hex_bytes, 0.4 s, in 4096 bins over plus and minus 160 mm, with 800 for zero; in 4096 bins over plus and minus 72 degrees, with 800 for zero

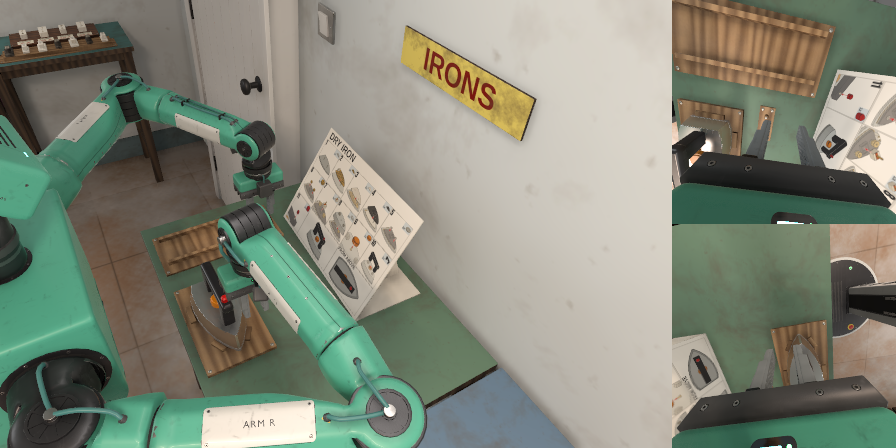R -129 757 592, 0 100 0, -87 0 -49, 27. L -159 797 926, 0 100 1, 86 0 51, 39. Base. Camera 936, 3 67 74, 100 -4 0

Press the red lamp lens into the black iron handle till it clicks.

done
